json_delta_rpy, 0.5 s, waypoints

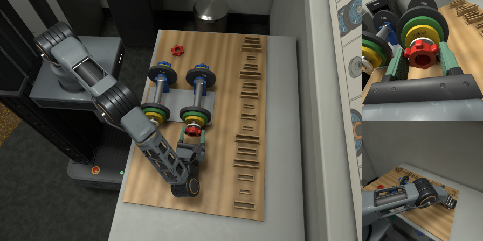R 500 -173 95, 3 100 -1, 99 -3 -12, 57. Base. Camera 575 -585 1006, -12 45 -89, 99 12 -7

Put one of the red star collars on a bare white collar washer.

{"arm": {"position": {"x": 0.3, "y": 1.8, "z": 0.9}, "rotation": {"roll": 3.5, "pitch": 60.2, "yaw": 1.4}, "grip": 0.50}}
